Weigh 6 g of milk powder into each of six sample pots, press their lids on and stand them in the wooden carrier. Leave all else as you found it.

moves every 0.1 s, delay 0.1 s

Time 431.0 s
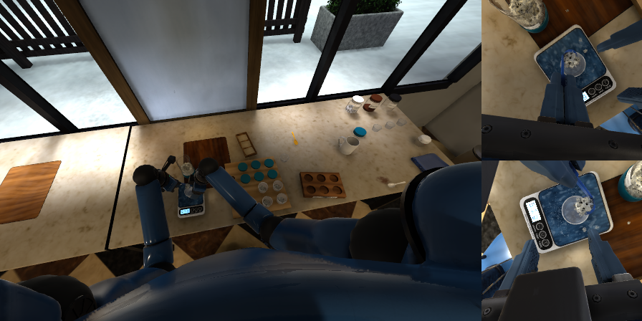C558 R447695327458591499497500600066e531649274 L429689331511594532583510445006e446654238 E490557

L495509492514500489500
L495508494514499489500
L495509494514500489500
L495509494514500489500
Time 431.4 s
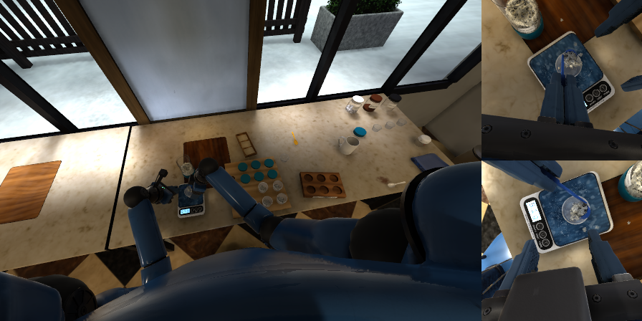C558 R447695327457591499497500600066e531649274 L428693327523585548584508446006e451654227 E490557

L496510494514500489500
L496511494514500490500
L496511495514499490500
L497511496514499489500
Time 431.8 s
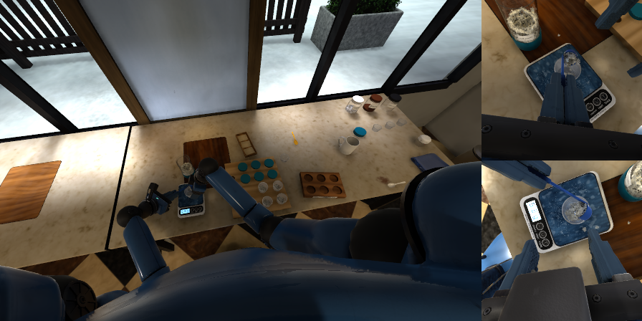C558 R447695327457591499497500600066e531649274 L426698324537565567585506447006e455654223 E490557

L497511496514500489500
L497511496514500489500
L498511497514500489500
L498510497514500490500
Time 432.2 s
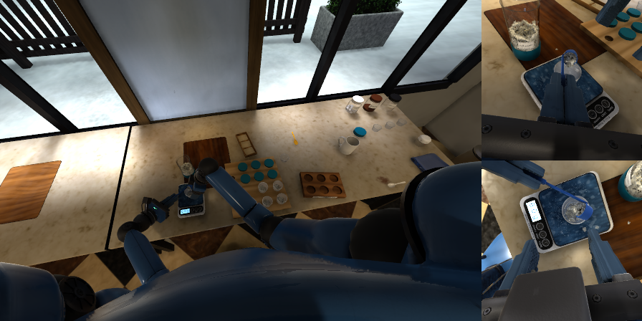C558 R447695327457591499497500600066e531649274 L424703322545542579586503449006e455654225 E490557

L498508498514500490500
L499507498514501489500
L499506498514501489500
L499505499514500490500
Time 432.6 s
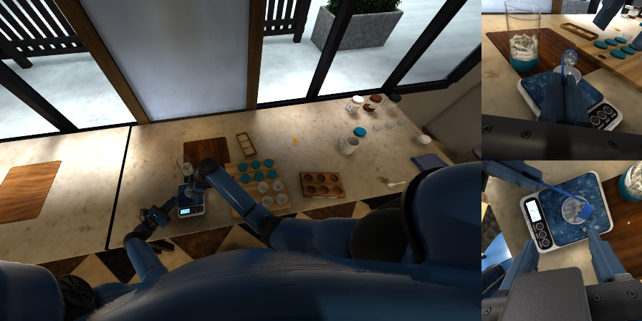C558 R447695327457591499497500600066e531649274 L423707321550516585586501449006e448654231 E490557

L500505500512500491500
L501504500509500493500
L504502503504500496500
L505501506
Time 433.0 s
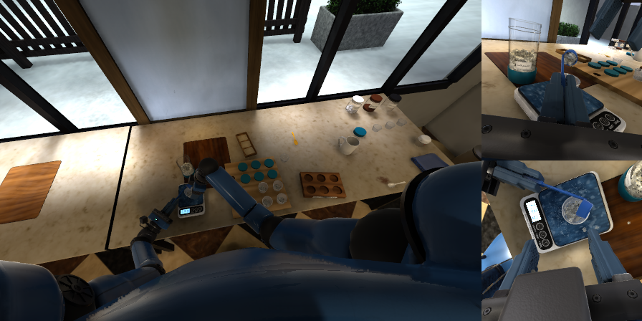C558 R447695327458591499497500600066e531649274 L423709321550492586586499450006e437653239 E490557

L500500498
L494499491500500500500
L498500497
L504500506
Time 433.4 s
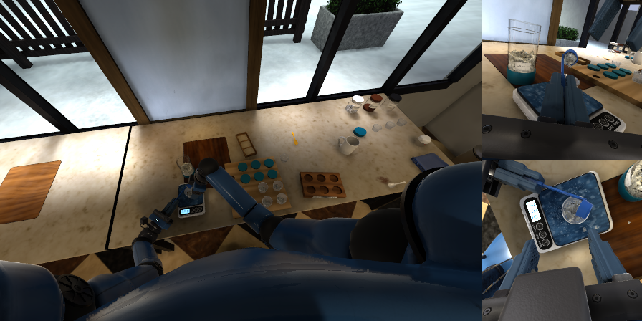C558 R447695327457591499497500600066e531649274 L423709320550491586586498450006e435653240 E490557

L503500504
L499500498
L498500496
L499499498
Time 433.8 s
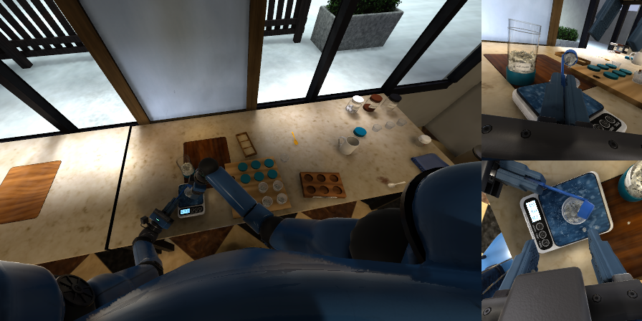C558 R447695327458591499497500600066e531649274 L424709321550491586586498450006e435653240 E490557

hold
hold
hold
L500498500496500503500
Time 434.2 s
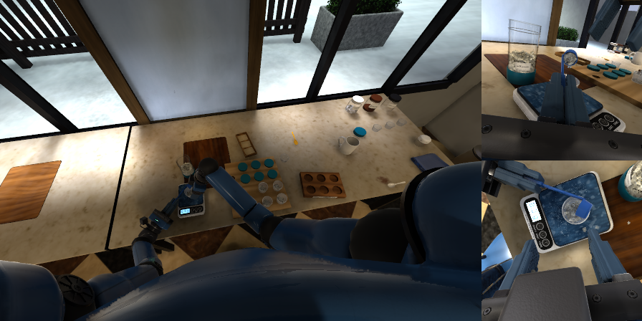C558 R447695327458591499497500600066e531649274 L423709321550491586586498450006e436653240 E490557

L500495500492500507500
L501492499489500509500
L501490499487500510500
L501489500486500511500
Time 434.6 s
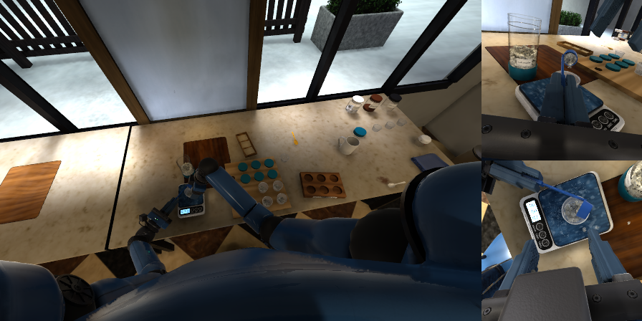C558 R447695327458591499497500600066e531649274 L423708321551502586586500449006e444654234 E490557

L500488502486500511500
L501488503486500511500
L501487505486500511500
L500480511486500511500
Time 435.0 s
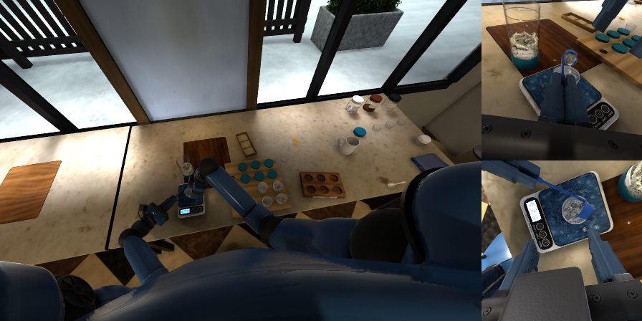C558 R447695327457591499497500600066e531649274 L423703321548529583586502449006e454654227 E490557

L498471517486500511500
L496465522487500511500
L496463524486500511500
L497462524485500511500
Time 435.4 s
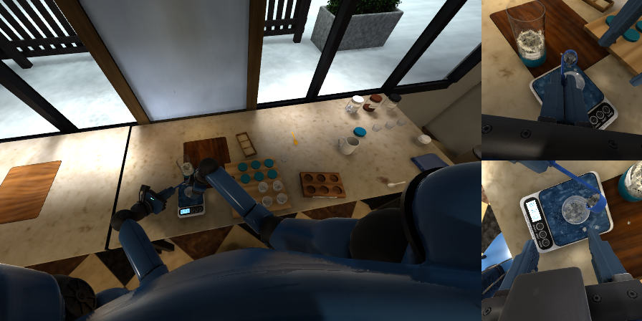C558 R447695328457591499497500600066e531649274 L423691328540557572585506448006e452654226 E490557

L497464525486500510500
L497468528486500510500
L497473532486500511500
L496482539485500511500
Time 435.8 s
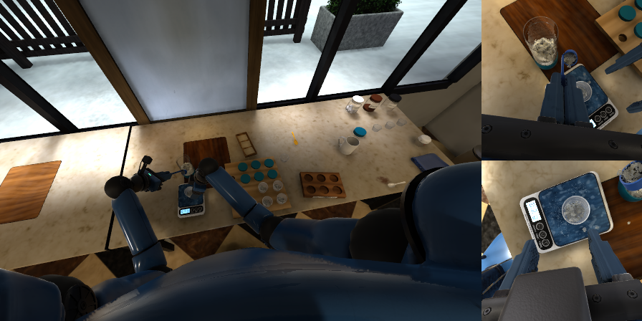C558 R447695327458591499497500600066e531649274 L421675340529577557584508447006e443654240 E490557

L495490545485500511500
L496496545486500511500
L498501539487500511500
L502508526487500511500
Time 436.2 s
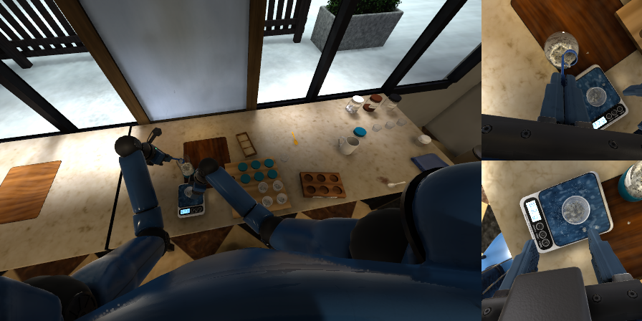C558 R447695327458591499497500600066e531649274 L419670356517590540583509445006e436646266 E490557

L505515514487500511500
L507520509487500511500
L507522509486500511500
L507526508488500511500
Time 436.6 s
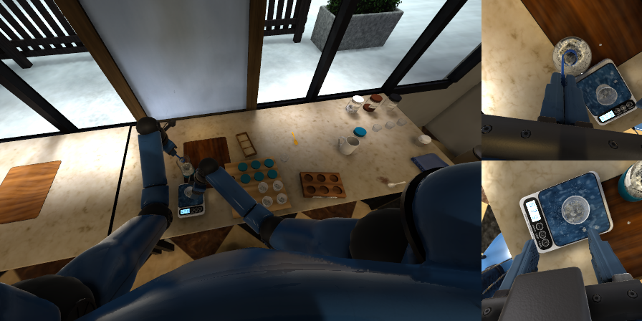C558 R447695327458591499497500600066e531649274 L420675366501598520581510443006e438638281 E490557

L506529507491500511500
L504533505495500510500
L503533503498500509500
L501528500
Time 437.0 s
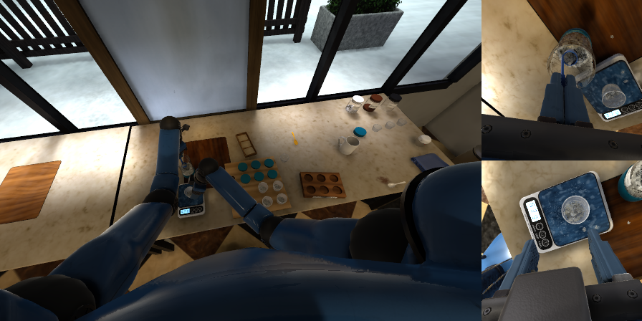C558 R447695327458591499497500600066e531649273 L423689370483599502579515441006e442633289 E490557

L500520500500500499500
L500513499499500495500
L502507498498500493500
L506499498497500493500
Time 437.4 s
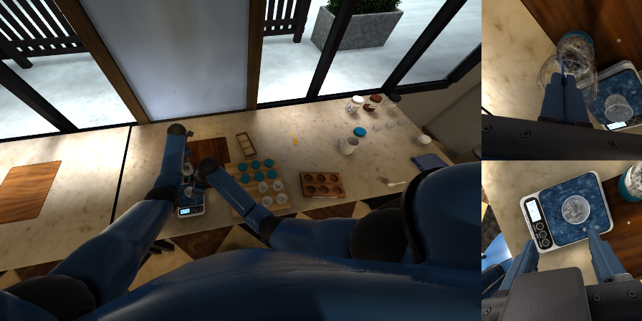C558 R447695327457591499497500600066e531649274 L423699370481598501579516441006e442631291 E490557

L507489498497500494500
L502479498497500493500
L496474499499500493500
L492474498506499497500
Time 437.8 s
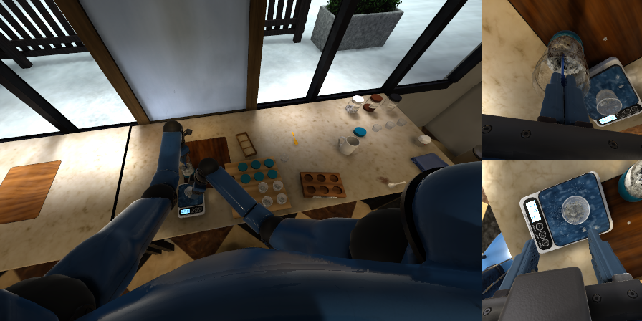C558 R447695327458591499497500600066e531649274 L425696369491600497580506440006e440630292 E490557

L491478495513499501500
L490484492515499498500
L491490490515500492500
L492494490515500489500
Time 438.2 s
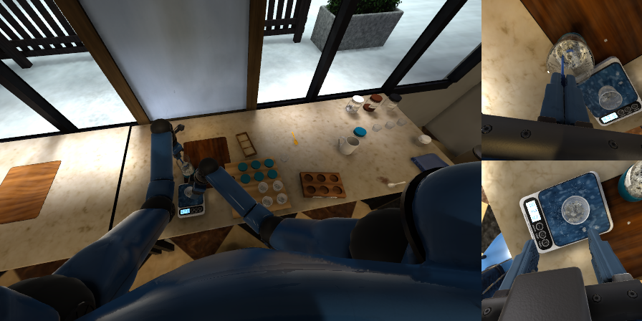C558 R447695327457591499497500600066e531649274 L421685368496599512581511442006e439637283 E490557

L492495490515500489500
L492496491514500489500
L494495492513500489500
L496489495509500493500
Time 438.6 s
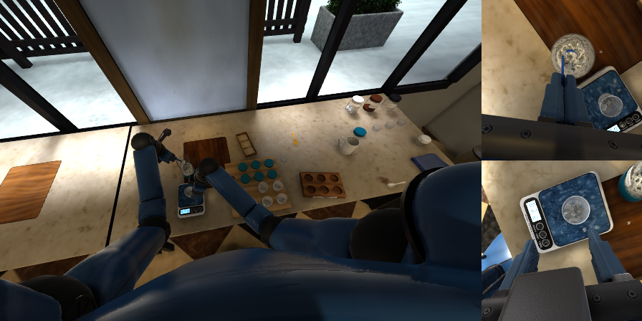C558 R447695327457591499497500600066e531649274 L418683363512593534582510444006e436645269 E490557

L499482498
L503473502496500503500
L506468502491500507500
L510477489491500507500
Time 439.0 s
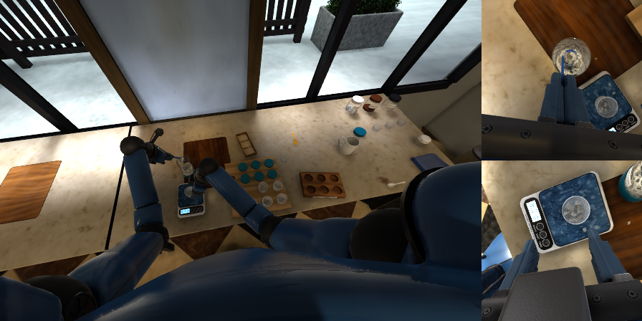C558 R447695328458591499497500600066e531649274 L417675362516590540583510445006e435645268 E490557

L512490473493500505500
L513501463495500503500
L513507461497500502500
L511517463499500500500
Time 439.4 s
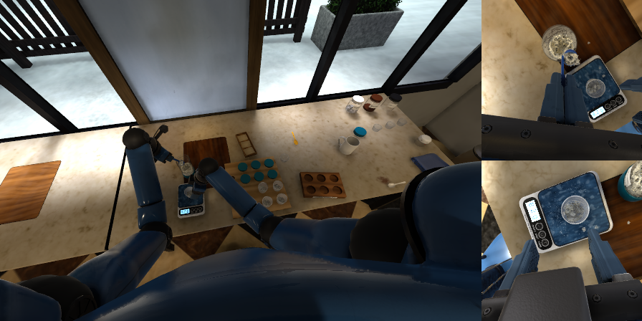C558 R447695327457591499497500600066e531649273 L422669353508595530582510444006e438647265 E490557

L510526467501500498500
L509531471502500498500
L508531472503500498500
L506528474504500497500
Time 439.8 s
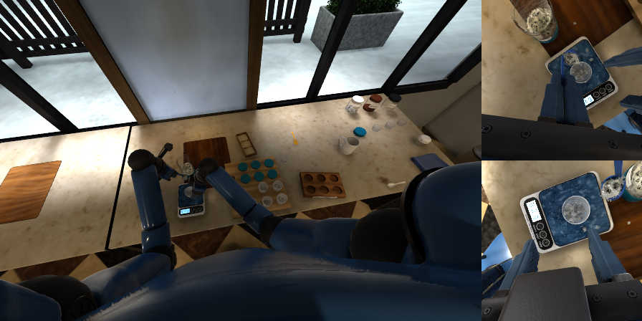C558 R447695328458591499497500600066e531649274 L427678340509595530582510444006e443652249 E490557

L505524477505500496500
L500518483509500493500
L496511489513500490500
L494509492515500489500
